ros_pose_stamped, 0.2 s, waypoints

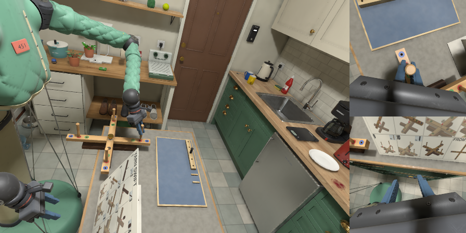R 364 -416 136, 48 22 -85, 42 -91 0, 50. L 632 41 143, 38 -22 -90, -49 -87 0, 13. Camera 613 -803 872, 17 81 -57, 98 -6 21
right_pose: {position: {x: 0.3644, y: -0.4160, z: 0.1363}, orientation: {x: -0.938, y: -0.207, z: -0.271, w: 0.057}}
right_gripper: {position: 0.0501}
left_pose: {position: {x: 0.6320, y: 0.0407, z: 0.1434}, orientation: {x: 0.942, y: -0.248, z: 0.218, w: 0.057}}
left_gripper: {position: 0.0129}

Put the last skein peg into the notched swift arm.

right_pose: {position: {x: 0.3647, y: -0.4160, z: 0.1362}, orientation: {x: -0.939, y: -0.207, z: -0.270, w: 0.058}}
left_pose: {position: {x: 0.6307, y: 0.0413, z: 0.1426}, orientation: {x: 0.942, y: -0.248, z: 0.218, w: 0.057}}
left_gripper: {position: 0.0000}
